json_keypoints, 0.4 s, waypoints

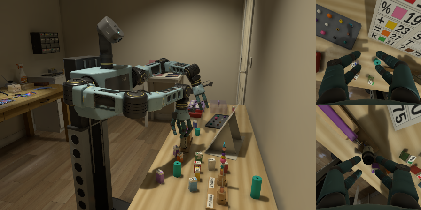R 418 100 98, 0 0 -100, 88 -47 0, 32, tips 19 -24 131, 19 24 131, -19 24 131, -19 -24 131. L 442 388 171, 32 13 -94, 38 -93 0, 33, tips 19 25 131, 19 -25 131, -19 -25 131, -19 25 131. Base. Camera 826 -926 575, -45 85 -28, 89 46 -1
{"right": {"points": [417.3, 99.9, 218.2, 394.9, 112.2, 98.1, 440.8, 88.0, 98.3], "thumb": [18.7, -24.0, 131.1], "index": [18.6, 24.1, 130.7], "middle": [-18.6, 23.5, 131.1], "ring": [-18.6, -23.6, 131.1]}, "left": {"points": [403.9, 371.8, 283.6, 452.4, 363.0, 171.0, 432.3, 412.3, 171.1], "thumb": [18.6, 24.6, 131.3], "index": [18.6, -24.8, 131.4], "middle": [-18.6, -24.8, 131.4], "ring": [-18.6, 24.8, 130.8]}, "base": [0.0, 0.0, 0.000]}

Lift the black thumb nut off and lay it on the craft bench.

{"right": {"points": [408.2, 113.4, 217.9, 404.9, 139.3, 98.0, 412.2, 87.8, 97.9], "thumb": [18.7, -23.9, 131.1], "index": [18.6, 24.2, 130.6], "ring": [-18.6, -23.3, 130.8]}, "left": {"points": [403.8, 371.7, 283.7, 452.3, 362.9, 171.1, 432.3, 412.2, 171.1], "thumb": [18.6, 24.8, 131.3], "index": [18.6, -24.7, 131.6], "middle": [-18.6, -24.7, 131.6], "ring": [-18.6, 24.9, 131.6]}, "base": [-0.1, 0.0, 0.000]}
